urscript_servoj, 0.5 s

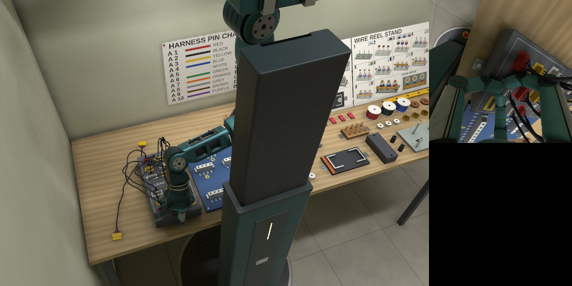R joints -96 -12 95 27 -77 93, 42 232 823, 23 5 -97, 97 -6 23, 7, tips 0 -5 132, 13 8 137, -13 8 136. Torso joints 836. Base. Camera -630 386 1924, 61 -26 -75, -38 -93 2
servoj([-1.6764, -0.2129, 1.6640, 0.4662, -1.3384, 1.6219])
rq_move(243)
set_thumb([0.000, -0.005, 0.132])
set_index([0.013, 0.008, 0.137])
set_middle([-0.013, 0.008, 0.136])
set_torso([0.836])
set_base([0.000, 0.000, 0.0000])

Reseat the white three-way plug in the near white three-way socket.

servoj([-1.6736, -0.2139, 1.6667, 0.4668, -1.3401, 1.6198])
rq_move(255)
set_thumb([0.000, -0.006, 0.132])
set_index([0.000, 0.000, 0.129])
set_middle([0.000, 0.000, 0.129])
set_base([0.000, 0.000, 0.0001])
